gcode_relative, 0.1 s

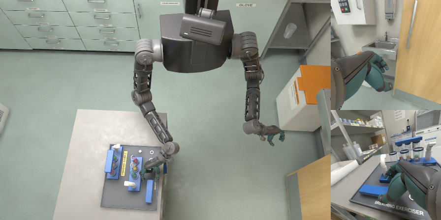R 574 -286 65, 74 -15 -65, -12 -99 9, 54, tips 15 13 124, 24 81 125, 6 82 125, -10 40 66. L 414 458 94, 45 38 -81, 45 -88 -16, 41, tips 15 -19 124, 24 -75 125, 6 -75 125, -10 -40 66. Camera 848 -164 1570, -42 0 -91, 6 100 -3

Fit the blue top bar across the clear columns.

T1 G91 G1 X2.8 Y-0.4 Z-3.0 A0.0 B0.0 C0.0 S51.7
T1 M100 (thumb) -0.1 3.2 -0.2
T1 M100 (index) 0.0 -1.9 -0.5
T1 M100 (middle) 0.0 -2.6 0.0
